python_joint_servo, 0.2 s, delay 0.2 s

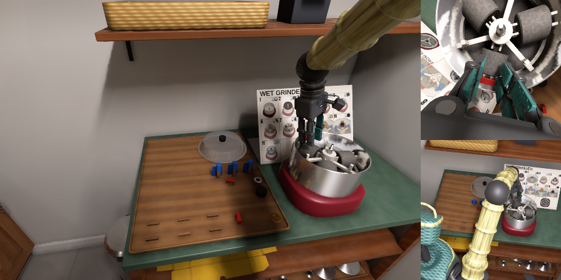R joints 151 3 7 100 -23 -54 155, 752 -236 190, 1 -22 -98, -68 72 -17, 28. Torso joints 559. Base. Head 8 34. Camera 138 12 566, 82 11 -56, 14 -99 0
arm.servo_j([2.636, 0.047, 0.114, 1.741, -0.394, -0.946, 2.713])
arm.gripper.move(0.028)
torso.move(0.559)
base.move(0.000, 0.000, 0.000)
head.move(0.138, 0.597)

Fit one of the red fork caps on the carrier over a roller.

arm.servo_j([2.629, 0.047, 0.112, 1.745, -0.396, -0.934, 2.715])
arm.gripper.move(0.000)
head.move(0.136, 0.597)
